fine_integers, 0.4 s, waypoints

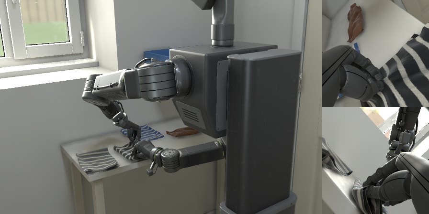R 470 86 833, 79 6 -60, 57 25 78, 0, tips 15 35 106, 24 43 106, 4 41 107, -11 38 102, -23 40 92. L 582 31 833, 0 0 -100, -8 100 0, 0, tips 13 -37 102, 17 -49 105, 3 -47 104, -11 -44 102, -24 -45 91. Base. Camera -694 678 1420, 81 -51 -29, -53 -84 -3
46966,8611,83283,13974,18724,7643,0,1495,3548,10556,2407,4347,10593,429,4117,10663,-1077,3795,10200,-2326,4020,9216,58246,3128,83290,-1251,31390,22,0,1272,-3743,10218,1746,-4857,10505,320,-4712,10376,-1092,-4357,10247,-2351,-4534,9138,0,0,0

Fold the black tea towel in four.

46973,8608,83280,13972,18721,7639,0,1511,6056,9464,1676,2999,10006,423,3225,10167,-1039,3805,10202,-2325,4080,9217,59020,4683,83294,-3336,31259,20,0,1471,-5081,9608,1683,-3741,10083,338,-4465,10264,-1090,-4382,10244,-2344,-4529,9139,20,12,0
